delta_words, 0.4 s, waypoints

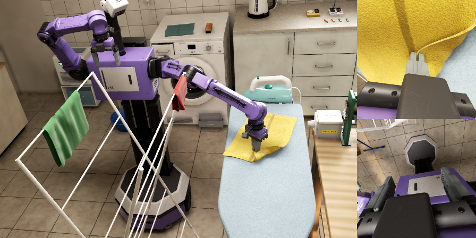R -425 749 1627, 0 100 0, -98 0 18, 94. L 226 1131 1363, 1 100 0, 62 -1 -78, 3. Camera 2028, -7 56 83, 99 12 0

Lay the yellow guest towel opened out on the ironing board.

R near 1 L right 18 up 36 near 40 tipnear 8 tipright 7 open 1
